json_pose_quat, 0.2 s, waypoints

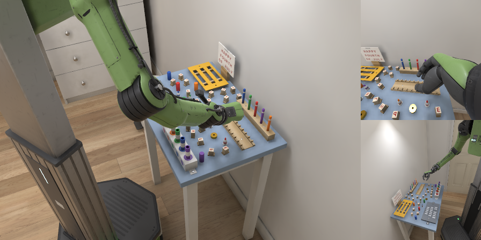R 346 -441 141, 45 41 -79, 75 -66 8, 21, tips 15 29 124, 24 64 125, 6 66 125, -10 40 66. Base. Camera -436 -815 927, 58 44 -69, 57 -82 -4
{"arm": {"position": [0.346, -0.441, 0.141], "rotation": [0.095, -0.858, -0.402, -0.306], "gripper": 0.021, "thumb": [0.015, 0.029, 0.124], "index": [0.024, 0.064, 0.125], "middle": [0.006, 0.066, 0.125], "ring": [-0.010, 0.040, 0.066]}, "base": [0.000, 0.000, 0.000]}

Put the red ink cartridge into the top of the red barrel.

{"arm": {"position": [0.417, -0.464, 0.129], "rotation": [-0.002, -0.917, -0.357, -0.178], "gripper": 0.018, "thumb": [0.015, 0.030, 0.124], "index": [0.023, 0.064, 0.126], "middle": [0.006, 0.065, 0.125], "ring": [-0.010, 0.040, 0.065]}}
